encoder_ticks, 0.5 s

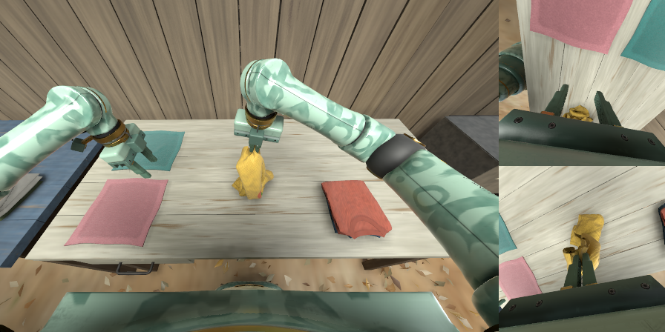R joints 75 13 -64 99 112 -136 -45, 476 -16 1030, 19 7 -98, -16 -98 -10, 4. L joints 54 59 -44 110 119 -118 -7, 445 304 983, 4 -16 -99, 100 3 3, 50. Torso joints 351. Base. Head 0 52. Camera 136 0 1381, 61 0 -79, 0 -100 0
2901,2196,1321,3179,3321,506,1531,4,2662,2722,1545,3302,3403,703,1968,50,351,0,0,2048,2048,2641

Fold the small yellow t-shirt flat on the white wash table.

2808,2219,1279,3256,3258,540,1557,0,2661,2722,1545,3301,3402,703,1967,50,352,0,0,2048,2048,2640
